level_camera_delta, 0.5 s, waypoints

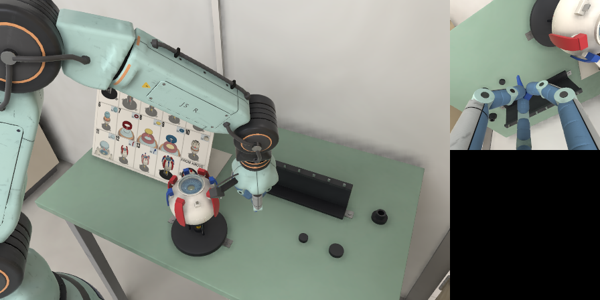R 29 640 513, 1 98 20, -7 -20 98, 6, tips 0 -8 143, 12 4 145, -13 4 145. Base. Camera 1646, -4 70 72, 100 6 0

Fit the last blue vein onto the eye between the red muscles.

R388483476499475503494t500501499i490498495m510499496
